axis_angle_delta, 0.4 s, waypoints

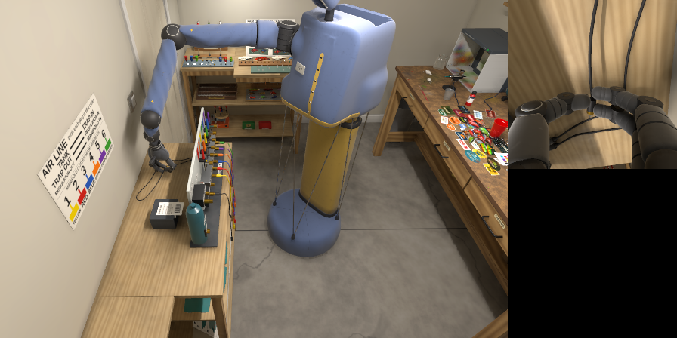R 833 -349 881, -8 -5 -100, 53 -85 0, 2, tips 0 -14 159, 15 8 160, -15 13 160. Base. Camera 1272 923 2076, -47 -56 -69, -77 64 0

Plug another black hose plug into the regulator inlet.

position: -0.3 1.4 8.4; rotation: 0.01 -0.01 -1.00 22.0; gripper: 0.0; thumb: 0.0 1.4 -0.9; index: 0.0 -1.1 -0.6; middle: 0.0 -1.2 -0.7
base: 0.0 0.0 0.0
